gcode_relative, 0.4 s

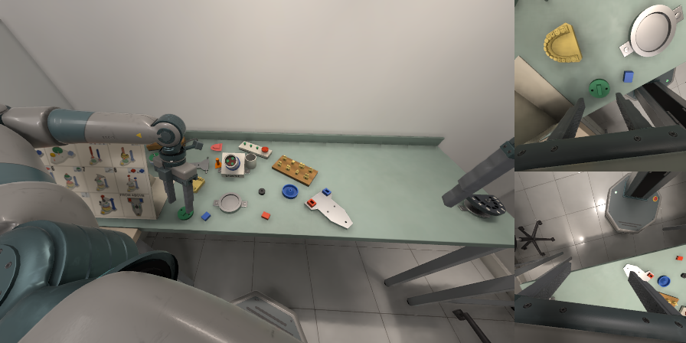R 440 -281 299, 0 0 -100, 0 100 0, 128. L 301 406 63, -28 1 -96, -5 -100 0, 70. Base. Head 25 47. Camera 125 35 563, 62 29 -73, 43 -90 0

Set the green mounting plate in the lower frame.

T2 G91 G1 X-1.2 Y0.4 Z-33.3 A0.1 B-0.1 C0.0 S69.9
